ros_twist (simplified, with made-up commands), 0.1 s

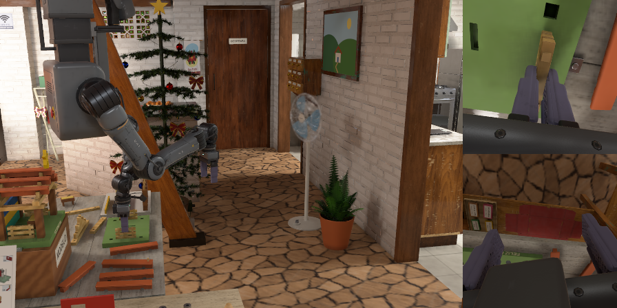R 534 -4 1080, 0 0 -100, 0 -100 0, 94. L 171 105 868, 0 0 -100, -31 -95 0, 11. Base. Camera -289 -1816 1692, 44 86 -25, 89 -46 -1

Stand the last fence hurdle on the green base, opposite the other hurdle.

right_twist: {linear: {x: 0.000, y: 0.000, z: 0.000}, angular: {x: 0.00, y: 0.00, z: 0.00}}
right_gripper: {position: 0.094}
left_twist: {linear: {x: -0.002, y: 0.001, z: -0.006}, angular: {x: -0.01, y: -0.03, z: -0.01}}
left_gripper: {position: 0.024}
cmd_vel: {linear: {x: 0.000, y: 0.000}, angular: {z: 0.00}}
